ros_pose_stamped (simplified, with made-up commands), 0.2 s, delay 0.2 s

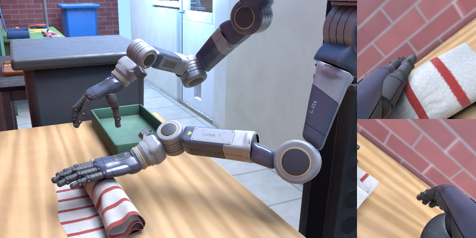R 563 -219 918, 14 0 -99, 99 0 14, 96, tips 15 -12 123, 21 106 124, 4 106 125, -13 107 122, -28 103 103. L 616 -4 807, 47 -1 -88, -88 -1 -47, 29, tips 54 -104 75, 27 -143 97, 4 -153 102, -18 -145 98, -40 -123 85. Base. Camera 725 870 1287, -33 -89 -31, -94 35 0
right_pose: {position: {x: 0.5633, y: -0.2190, z: 0.9179}, orientation: {x: 0.705, y: 0.705, z: 0.051, w: 0.051}}
right_gripper: {position: 0.0960}
right_thumb: {thumb_x: 0.0150, thumb_y: -0.0120, thumb_z: 0.1226}
right_index: {index_x: 0.0211, index_y: 0.1055, index_z: 0.1243}
right_middle: {middle_x: 0.0039, middle_y: 0.1060, middle_z: 0.1253}
right_ring: {ring_x: -0.0127, ring_y: 0.1069, ring_z: 0.1217}
right_little: {little_x: -0.0275, little_y: 0.1034, little_z: 0.1027}
left_pose: {position: {x: 0.6164, y: -0.0041, z: 0.8066}, orientation: {x: -0.687, y: 0.685, z: -0.175, w: 0.167}}
left_gripper: {position: 0.0290}
left_thumb: {thumb_x: 0.0541, thumb_y: -0.1043, thumb_z: 0.0749}
left_index: {index_x: 0.0267, index_y: -0.1434, index_z: 0.0969}
left_middle: {middle_x: 0.0043, middle_y: -0.1532, middle_z: 0.1020}
left_ring: {ring_x: -0.0178, ring_y: -0.1447, ring_z: 0.0976}
left_little: {little_x: -0.0397, little_y: -0.1229, little_z: 0.0851}
base: {forward: 0.0000, left: 0.0000, turn_left: 0.000}

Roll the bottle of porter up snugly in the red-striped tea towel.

right_pose: {position: {x: 0.5639, y: -0.2193, z: 0.9176}, orientation: {x: 0.705, y: 0.705, z: 0.051, w: 0.050}}
right_gripper: {position: 0.0959}
right_index: {index_x: 0.0209, index_y: 0.1052, index_z: 0.1243}
right_middle: {middle_x: 0.0040, middle_y: 0.1062, middle_z: 0.1253}
right_ring: {ring_x: -0.0129, ring_y: 0.1072, ring_z: 0.1211}
right_little: {little_x: -0.0277, little_y: 0.1050, little_z: 0.1023}
left_pose: {position: {x: 0.6740, y: -0.0037, z: 0.8029}, orientation: {x: -0.687, y: 0.686, z: -0.171, w: 0.169}}
left_gripper: {position: 0.0300}
left_thumb: {thumb_x: 0.0562, thumb_y: -0.1027, thumb_z: 0.0759}
left_index: {index_x: 0.0267, index_y: -0.1432, index_z: 0.0971}
left_middle: {middle_x: 0.0048, middle_y: -0.1529, middle_z: 0.1016}
left_ring: {ring_x: -0.0179, ring_y: -0.1445, ring_z: 0.0979}
left_little: {little_x: -0.0400, little_y: -0.1230, little_z: 0.0853}
base: {forward: 0.0001, left: 0.0000, turn_left: 0.000}
